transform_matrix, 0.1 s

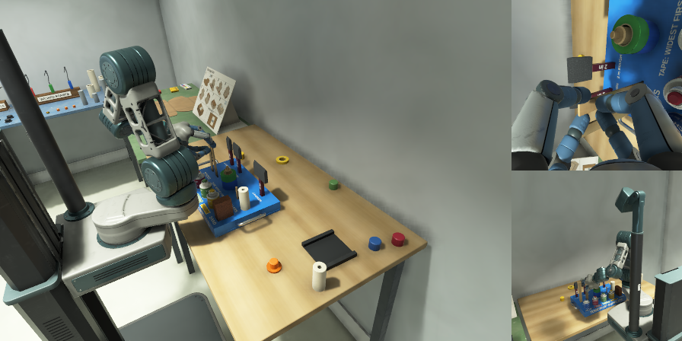R 396 190 174, 79 1 -62, -46 67 -58, 16, tips 0 -24 157, 11 0 151, 0 11 151, -27 0 157. Base. Camera 132 -776 676, 35 77 -53, 88 -46 -8
matrix: -0.409 -0.460 0.788 0.396 -0.742 0.671 0.006 0.190 -0.531 -0.582 -0.616 0.174; gripper: 0.016; thumb: 0.000 -0.024 0.157; index: 0.011 0.000 0.151; middle: 0.000 0.011 0.151; ring: -0.027 0.000 0.157
base: 0.000 0.000 0.000

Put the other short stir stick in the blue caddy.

matrix: -0.409 -0.462 0.787 0.394 -0.742 0.670 0.007 0.190 -0.530 -0.581 -0.617 0.176; gripper: 0.020; thumb: 0.000 -0.025 0.157; index: 0.013 0.000 0.151; middle: 0.000 0.013 0.151; ring: -0.029 0.000 0.157
